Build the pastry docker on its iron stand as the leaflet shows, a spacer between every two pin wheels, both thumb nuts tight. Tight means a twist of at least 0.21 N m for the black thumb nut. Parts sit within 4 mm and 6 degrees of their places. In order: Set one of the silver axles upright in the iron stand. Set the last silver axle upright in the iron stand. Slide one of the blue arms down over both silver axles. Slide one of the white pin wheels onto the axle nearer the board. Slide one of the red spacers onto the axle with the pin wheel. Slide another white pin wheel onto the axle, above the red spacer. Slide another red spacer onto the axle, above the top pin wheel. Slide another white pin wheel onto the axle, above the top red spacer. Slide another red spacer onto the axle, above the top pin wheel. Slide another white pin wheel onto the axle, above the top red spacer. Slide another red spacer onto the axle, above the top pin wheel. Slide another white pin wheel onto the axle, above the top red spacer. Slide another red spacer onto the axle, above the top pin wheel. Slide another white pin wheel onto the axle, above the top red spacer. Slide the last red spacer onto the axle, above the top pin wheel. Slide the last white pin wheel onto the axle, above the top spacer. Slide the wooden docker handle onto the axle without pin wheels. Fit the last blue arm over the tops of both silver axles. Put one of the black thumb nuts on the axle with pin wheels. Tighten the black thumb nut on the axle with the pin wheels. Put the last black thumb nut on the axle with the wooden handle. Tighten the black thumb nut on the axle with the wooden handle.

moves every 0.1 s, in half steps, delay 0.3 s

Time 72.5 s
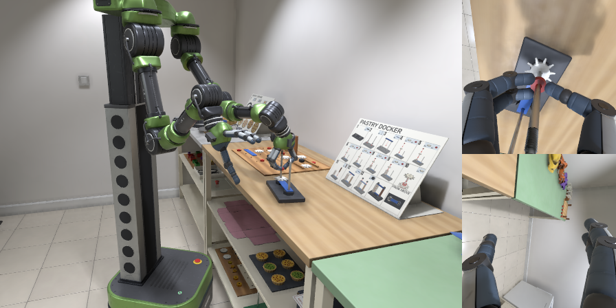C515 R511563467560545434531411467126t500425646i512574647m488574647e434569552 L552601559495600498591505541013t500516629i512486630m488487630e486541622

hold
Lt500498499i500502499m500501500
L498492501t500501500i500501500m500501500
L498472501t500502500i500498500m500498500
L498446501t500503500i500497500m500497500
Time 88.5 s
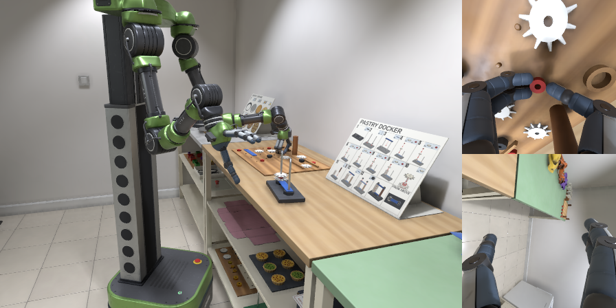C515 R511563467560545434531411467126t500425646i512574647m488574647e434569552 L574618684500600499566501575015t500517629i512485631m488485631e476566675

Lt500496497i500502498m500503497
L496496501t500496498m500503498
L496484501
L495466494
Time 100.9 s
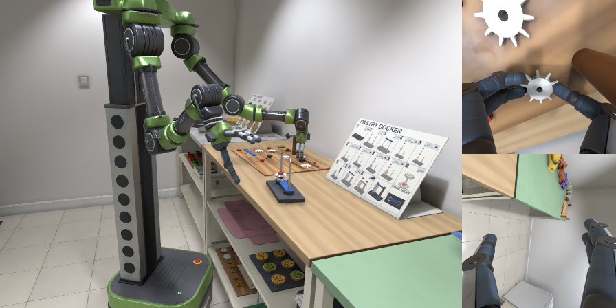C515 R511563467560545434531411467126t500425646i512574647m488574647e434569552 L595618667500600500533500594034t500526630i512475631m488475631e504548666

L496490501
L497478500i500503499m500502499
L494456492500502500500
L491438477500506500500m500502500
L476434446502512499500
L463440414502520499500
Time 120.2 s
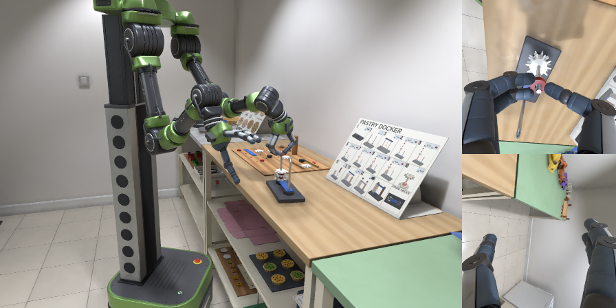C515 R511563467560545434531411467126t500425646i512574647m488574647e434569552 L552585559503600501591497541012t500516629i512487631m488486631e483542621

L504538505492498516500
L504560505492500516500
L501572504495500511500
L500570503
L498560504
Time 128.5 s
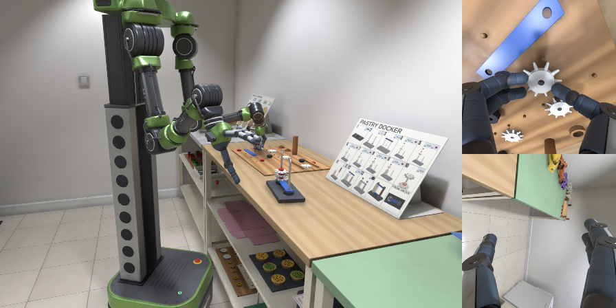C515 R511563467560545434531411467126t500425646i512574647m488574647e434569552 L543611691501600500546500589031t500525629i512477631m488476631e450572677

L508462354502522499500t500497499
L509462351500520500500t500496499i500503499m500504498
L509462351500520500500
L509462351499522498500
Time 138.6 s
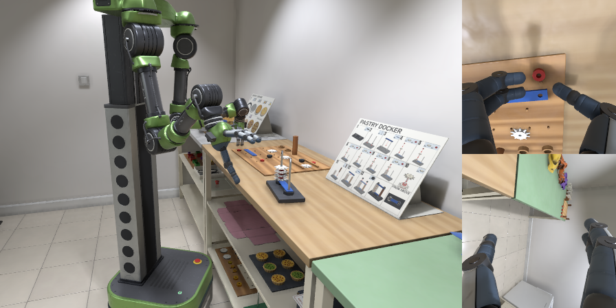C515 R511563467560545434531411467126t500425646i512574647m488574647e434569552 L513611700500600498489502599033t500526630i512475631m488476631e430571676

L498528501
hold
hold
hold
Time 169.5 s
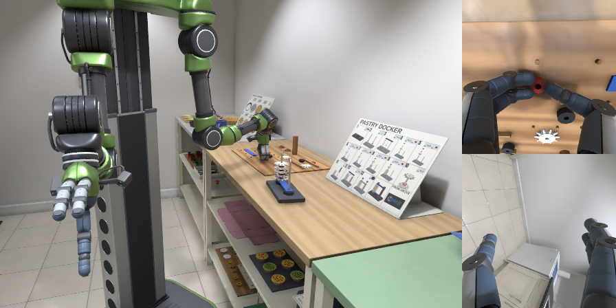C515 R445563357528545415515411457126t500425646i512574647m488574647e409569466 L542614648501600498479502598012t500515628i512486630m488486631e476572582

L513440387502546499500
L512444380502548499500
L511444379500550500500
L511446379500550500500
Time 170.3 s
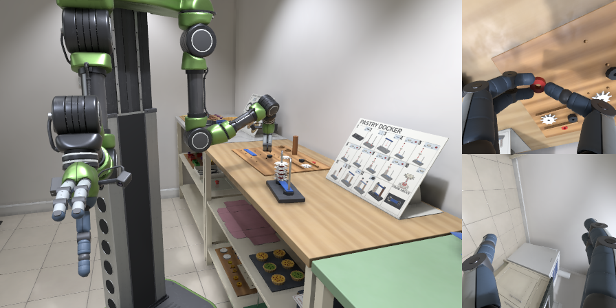C515 R445563357528545415515411457126t500425646i512574647m488574647e409569466 L546594614500600501527499596012t500515628i512486631m488486631e465572575

L514446379499550498500
L512446380500550500500
L514444379500548500500
L513446377500548500500
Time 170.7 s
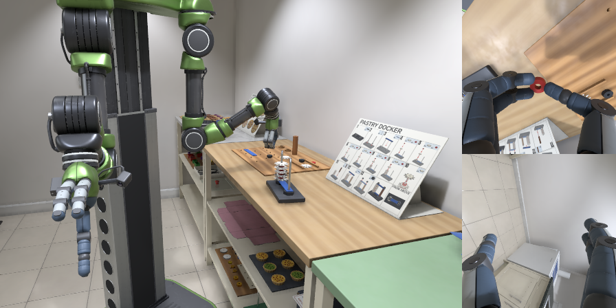C515 R445563357528545415515411457126t500425646i512574647m488574647e409569466 L548585595501600501551498586012t500515628i512486631m488486631e463572576

L513446377500550500500
L514454379499550498500
L514468382499548498500
L512492400499540498500
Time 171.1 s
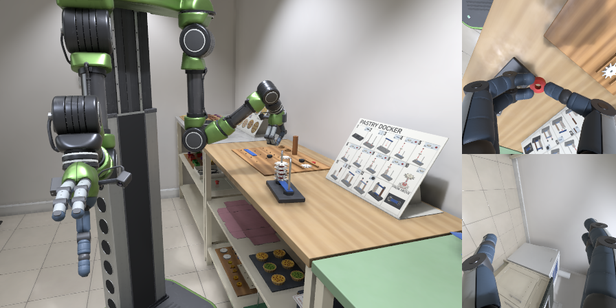C515 R445563357528545415515411457126t500425646i512574647m488574647e409569466 L550577576502600502572497569012t500515628i512486631m488486631e467572577

L507518431500528500500
L504530460498516501500
L501526484
hold
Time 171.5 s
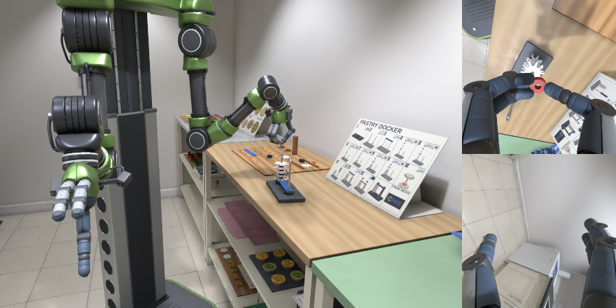C515 R445563357528545415515411457126t500425646i512574647m488574647e409569466 L552576561503600502585497553012t500515628i512486631m488486631e471572575

hold
hold
hold
hold
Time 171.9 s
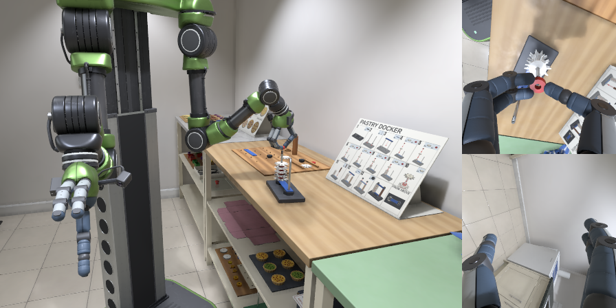C515 R445563357528545415515411457126t500425646i512574647m488574647e409569466 L552579559502600502586497551012t500515628i512486631m488486631e470572576

L498502501
L498506501
L498510501
L498512501
L498512501
L498510501
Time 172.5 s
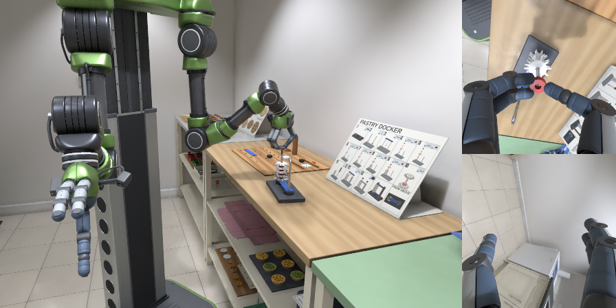C515 R445563357528545415515411457126t500425646i512574647m488574647e409569466 L552579559502600501586497551012t500515628i512486631m488486631e469572576

L498510501
L496510501
L496512501
L496514501
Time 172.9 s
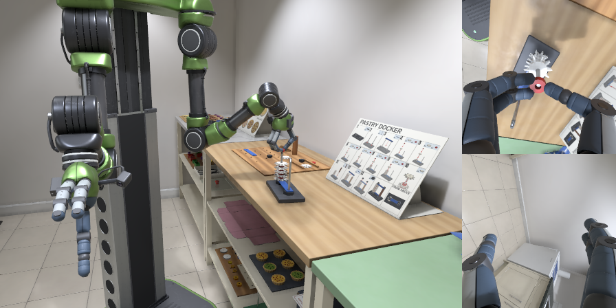C515 R445563357528545415515411457126t500425646i512574647m488574647e409569466 L552581559502600502586497551012t500515628i512486631m488486631e468572577

L498514501
L498514501
hold
hold
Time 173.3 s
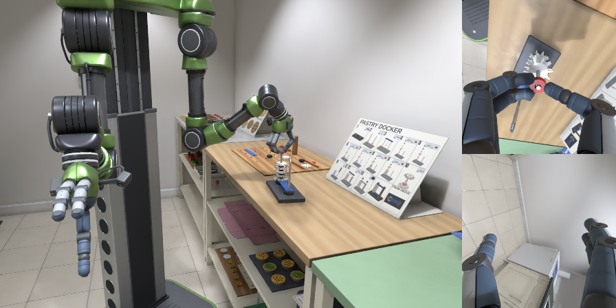C515 R445563357528545415515411457126t500425646i512574647m488574647e409569466 L552583559502600501586497551012t500515628i512486631m488486631e467572577

hold
hold
L500516503495502506500
L504534505492502513500
L504546505492500513500
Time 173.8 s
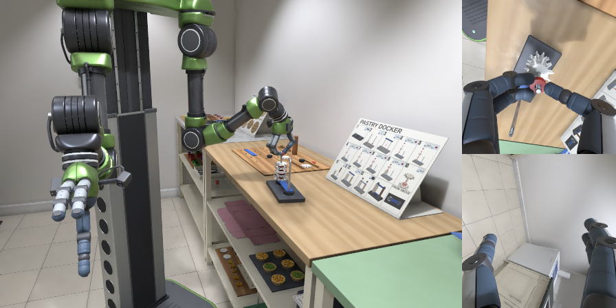C515 R445563357528545415515411457126t500425646i512574647m488574647e409569466 L552585559502600501586497551012t500515628i512486631m488486631e466572578

L502546503494500509500
L500532503
hold
L498506501i500503498m500503497
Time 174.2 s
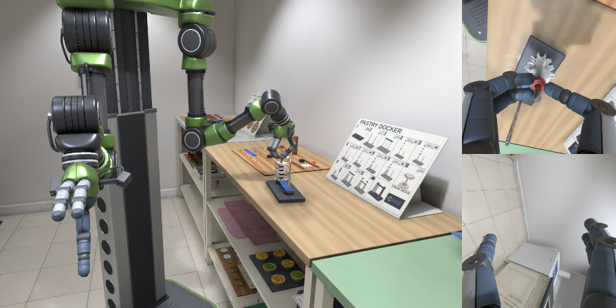C515 R445563357528545415515411457126t500425646i512574647m488574647e409569466 L552590559496600498586504551012t500515628i512486631m488486631e466572577

hold
hold
hold
L498498501t500498500m500503499
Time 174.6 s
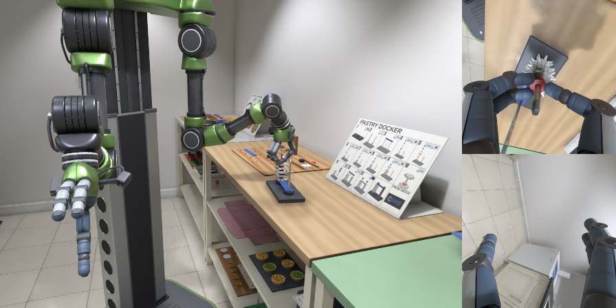C515 R444563357528545415515411457126t500425646i512574647m488574647e409569466 L552593559496600497586505551012t500515628i512486630m488486630e465572578

L498492501t500499500i500501500m500501500
L500472503t500501500i500499500m500499500
L500446503t500502500i500498500m500498500
L500414507500498500500t500503500i500497500m500497500
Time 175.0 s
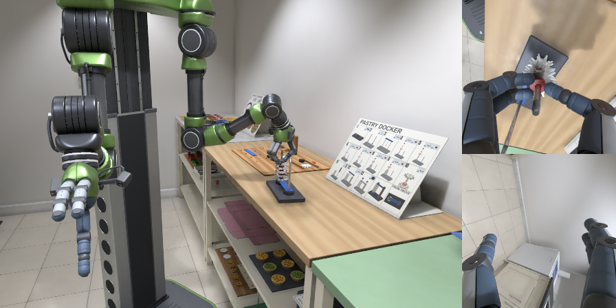C515 R445563357528545415515411457126t500425646i512574647m488574647e409569466 L552592559496600497586505551013t500516629i512486630m488486630e465572578

L502396516500494500500t500504500i500496500m500496500
L510420552500484500500t500511500i500488500m500488500
L519462592500470500500t500514500i500485500m500485500
L526504625503460500500
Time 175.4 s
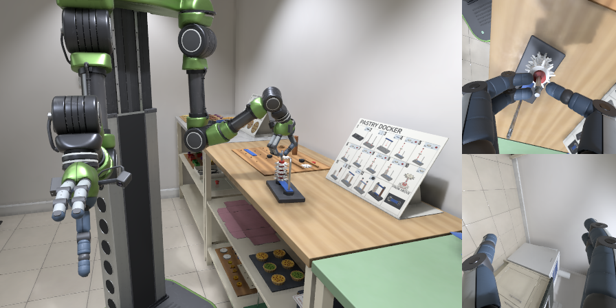C515 R445563357528545415515411457126t500425646i512574647m488574647e409569466 L552582560496600497586505551019t500519629i512483631m488483630e471572576

L529528639503454500500t500506500
L530538644504452499500
L530544644504452499500
L530546644503452498500
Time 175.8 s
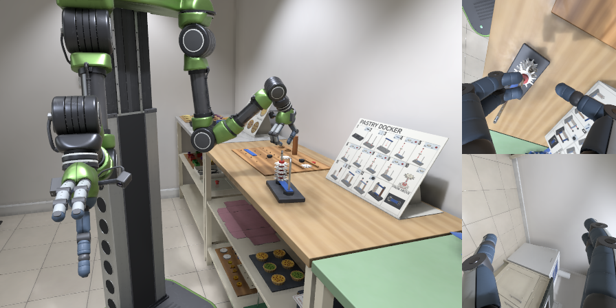C515 R445563357528545415515411457126t500425646i512574647m488574647e409569466 L557579578496600497573505568047t500533629i512469631m488469630e475572576

L530546644503452498500
L530546644503452498500
L530546644504452499500
L530546644504452499500
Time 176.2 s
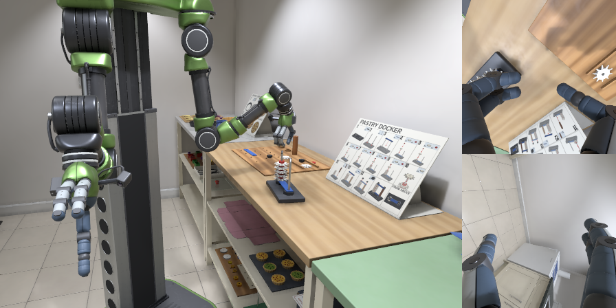C515 R445563357528545415515411457126t500425646i512574647m488574647e409569466 L561585598497600497556504583048t500533629i512468631m488468630e478572577

L530546644504452499500
L530544644503452498500
L530544644503452498500
L530544644503452498500
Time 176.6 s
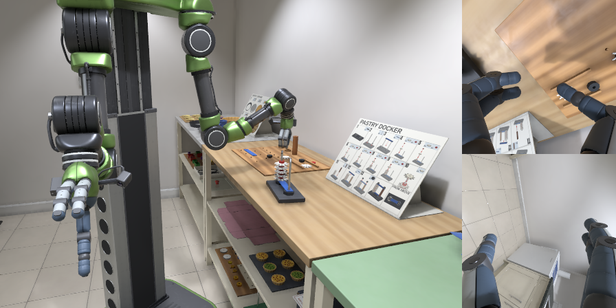C515 R445563357528545415515411457126t500425646i512574647m488574647e409569466 L567593623498600497529503596048t500533629i512468631m488468630e486570582

L530544644504452499500
L530544641506454498500
L527544633504456499500
L521544608504464499500
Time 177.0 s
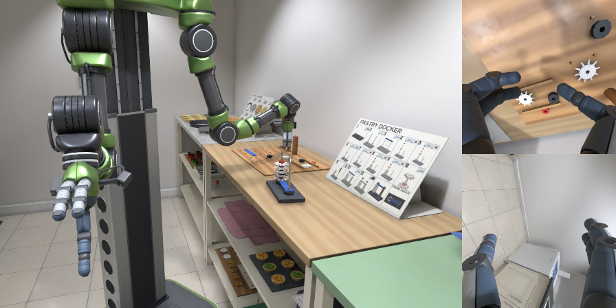C515 R445563357528545415515411457126t500425646i512574647m488574647e409569466 L571600645499600498504502600048t500533629i512468631m488468630e496567590

L514542578503474498500
L507530544
hold
L499504506502498499500
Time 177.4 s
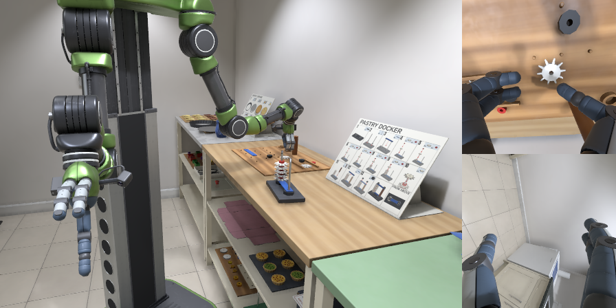C515 R445563357528545415515411457126t500425646i512574647m488574647e409569466 L575607662500600499485501599048t500533629i512468631m488468630e505562599

L498500501
hold
hold
L498516501
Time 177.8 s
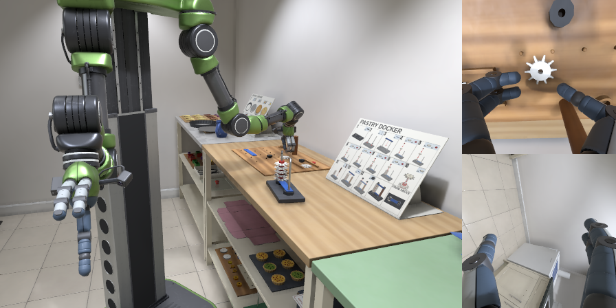C515 R445563357528545415515411457126t500425646i512574647m488574647e409569466 L575608663500600500483500599048t500533629i512468631m488468630e506561600

L497530500
L496540501
L496540501
L497536500
L497530500
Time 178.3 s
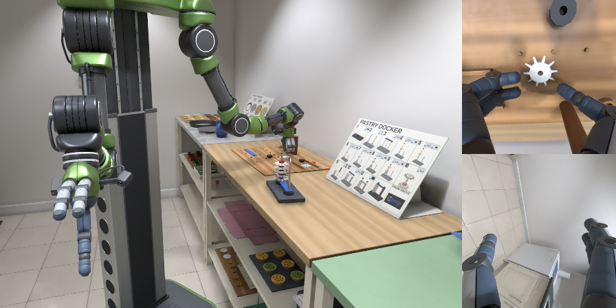C515 R445563357528545415515411457126t500425646i512574647m488574647e409569466 L575612664500600500483500599048t500533629i512468631m488468630e506561600

L497520500
hold
hold
hold
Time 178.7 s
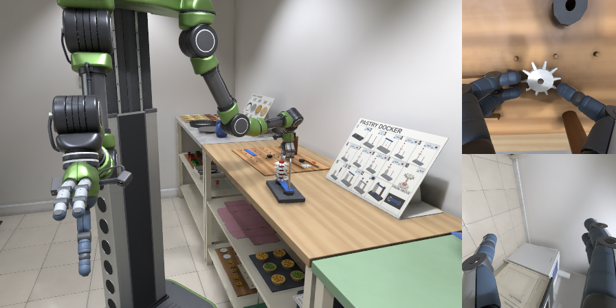C515 R445563357528545415515411457126t500425646i512574647m488574647e409569466 L575617664500600500483500599048t500533629i512468631m488468630e505561600

Lt500496501i500504500m500504500
Li500505500m500505500
Lt500495500i500505500m500505500
Lt500495500i500505500m500505500
Lt500495500i500505500m500505500
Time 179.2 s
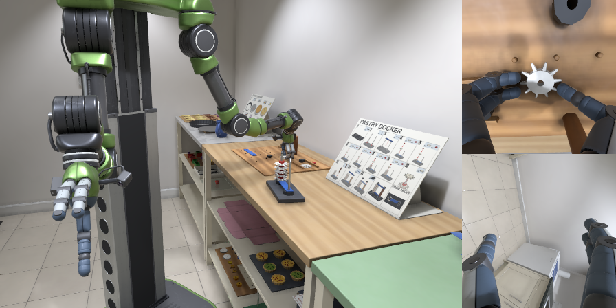C515 R445563357528545415515411457126t500425646i512574647m488574647e409569466 L575618664500600500483500599044t500531629i512470631m488470630e505561600

Lt500495500i500505500m500505500
Lt500499500i500501500m500500501
Lt500498499i500501499m500501499
Lt500496498i500502499m500503499
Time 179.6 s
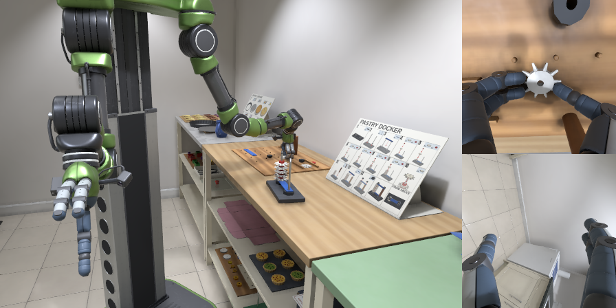C515 R445563357528545415515411457126t500425646i512574647m488574647e409569466 L575618664500600500483500599034t500526630i512476631m488475631e505561600

L498492501
L499478498m500503499
L496456491500502500500
L494436477500508500500m500503499
L485430444502518499500
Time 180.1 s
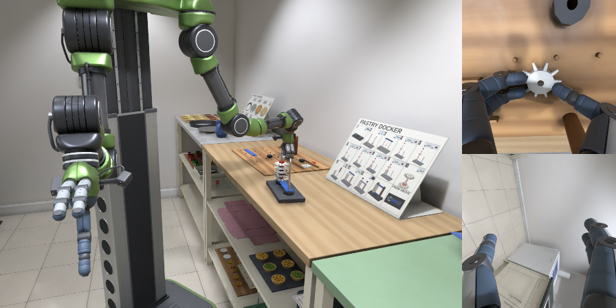C515 R445563357528545415515411457126t500425646i512574647m488574647e409569466 L575616663500600500483500599033t500525629i512476630m488475631e505561600

L479434412502530499500
L473442384502538499500
L469446372502542499500i500503499
L469448367502544499500t500496499m500504499
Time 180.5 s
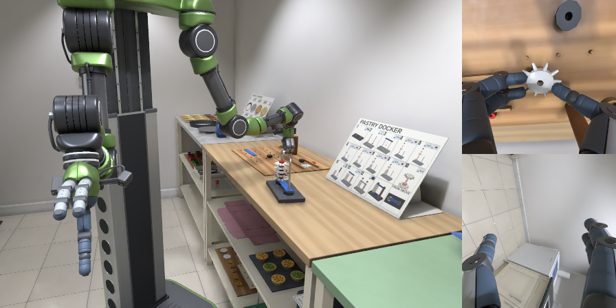C515 R445563357528545415515411457126t500425646i512574647m488574647e409569466 L574607657501600501490499600032t500525629i512476630m488475631e501564596

L469448367502544499500
L470448369502544499500
L470450369502544499500m500504498
L469450367502544499500
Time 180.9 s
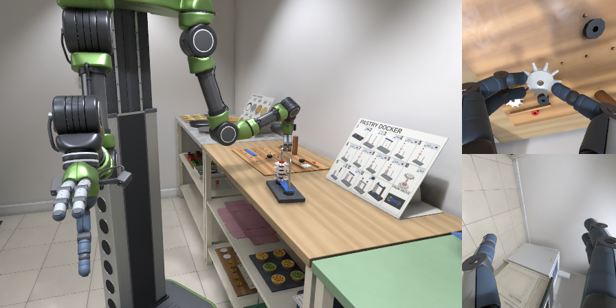C515 R445563357528545415515411457126t500425646i512574647m488574647e409569466 L570599637502600502514497599032t500525629i512476630m488475631e490569586

L469450367502544499500
L469450367503544500500
L470450369503544500500
L470450369502544499500
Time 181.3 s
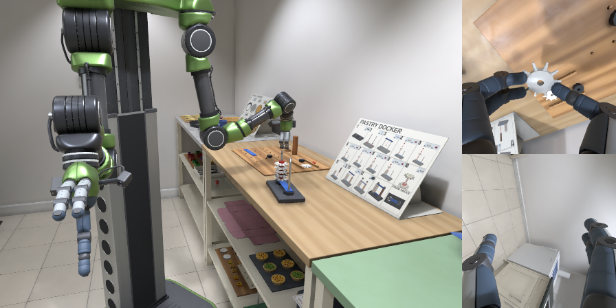C515 R445563357528545415515411457126t500425646i512574647m488574647e409569466 L564590613503600504539495592032t500525629i512476630m488476631e480571579

L470450369500544500500
L470450369500544500500
L470450369500544500500
L469452367500544500500
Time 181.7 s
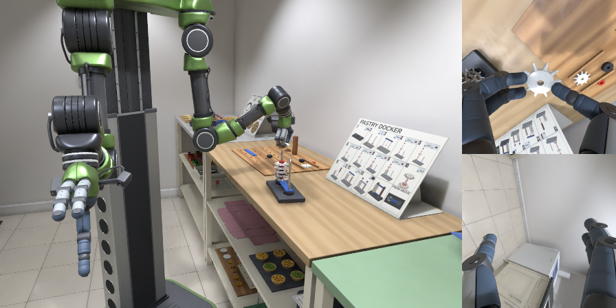C515 R445563357528545415515411457126t500425646i512574647m488574647e409569466 L560583595505600505557493582032t500525629i512476630m488476631e473572576

L470454369500542500500
L472468375502542499500
L474486385500538500500
L481512415500528500500
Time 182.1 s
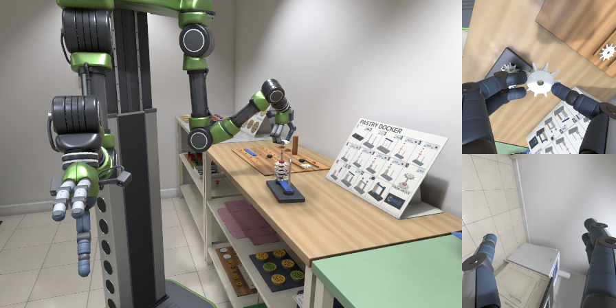C515 R445563357528545415515411457126t500425646i512574647m488574647e409569466 L555575572506600505577492564032t500525629i512476630m488476631e471572576

L487532448498518501500
L494532475
Lt500498500i500502500
hold
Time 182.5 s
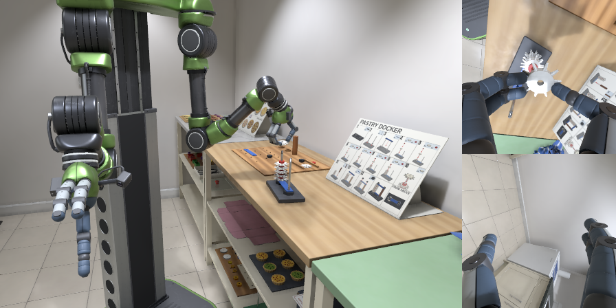C515 R445563357528545415515411457126t500425646i512574647m488574647e409569466 L552576559507600505585491551032t500525629i512476630m488476631e470572576

hold
L498500501499500498500t500497499m500503499
hold
hold
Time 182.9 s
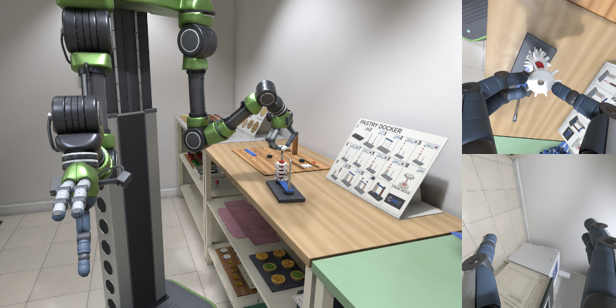C515 R445563357528545415515411457126t500425646i512574647m488574647e409569466 L552578558507600504586492550032t500526630i512477631m488476630e468572577

hold
L500502503
L501506502
L501508502
L501510502
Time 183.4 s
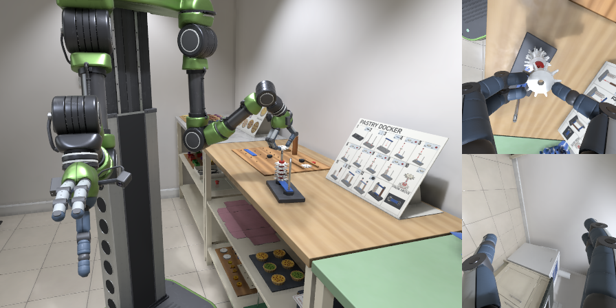C515 R444563357528545415515411457126t500425646i512574647m488574647e409569466 L552578558508600504586491550032t500526630i512477631m488476630e468572577

L498510501
L498512501
L497512502
L496512501
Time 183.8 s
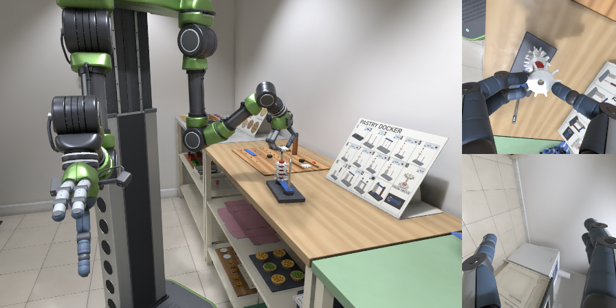C515 R445563357528545415515411457126t500425646i512574647m488574647e409569466 L553580558507600504586492551032t500526630i512477631m488476630e467572577

L497512500
L497512500
L497512500
L498512501
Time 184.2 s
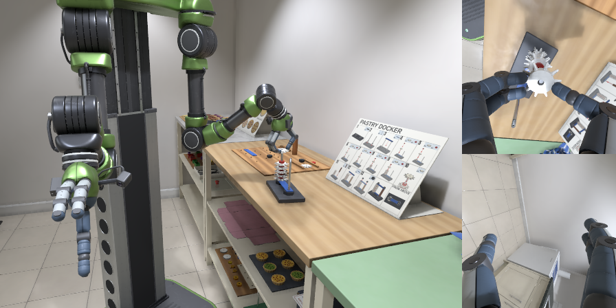C515 R445563357528545415515411457126t500425646i512574647m488574647e409569466 L552581558507600504586492550032t500526630i512477631m488476630e466572578

L498510501
hold
L498504501
hold
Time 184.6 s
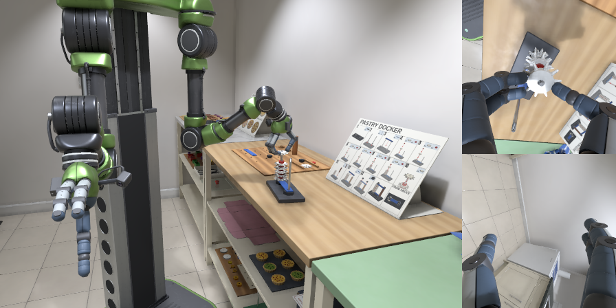C515 R445563357528545415515411457126t500425646i512574647m488574647e409569466 L552584557507600504586491551032t500526630i512477631m488476630e465572578

hold
hold
L501512504496500508500
L502524506492500513500
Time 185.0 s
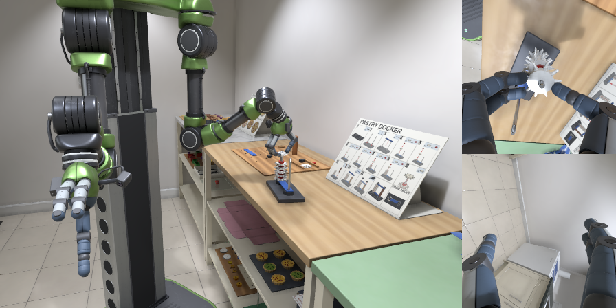C515 R445563357528545415515411457126t500425646i512574647m488574647e409569466 L552584557507600504586491550032t500526630i512477631m488476630e464572578

L503532508492500513500
L502532503494500509500
L500524503
hold
